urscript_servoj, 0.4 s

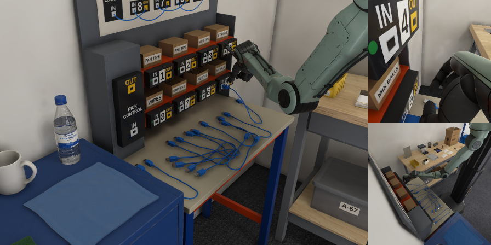R joints 25 26 77 -25 -63 79, 715 -352 130, 50 0 -86, 1 -100 1, 10, tips 20 36 128, 24 76 131, 8 54 78, -14 50 69. Torso joints 735. Base. Camera -176 830 714, 63 -61 -48, -69 -72 2
servoj([0.4288, 0.4483, 1.3424, -0.4384, -1.0971, 1.3730])
rq_move(234)
set_thumb([0.020, 0.036, 0.128])
set_index([0.024, 0.076, 0.131])
set_middle([0.008, 0.054, 0.078])
set_ring([-0.014, 0.050, 0.069])
set_torso([0.735])
set_base([0.000, 0.000, 0.0000])

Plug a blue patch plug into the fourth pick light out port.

servoj([0.4774, 0.4508, 1.2244, -0.5008, -1.1080, 1.4186])
rq_move(229)
set_thumb([0.021, 0.035, 0.128])
set_index([0.023, 0.078, 0.130])
set_middle([0.008, 0.053, 0.088])
set_ring([-0.014, 0.048, 0.079])
set_base([0.000, 0.000, -0.0002])
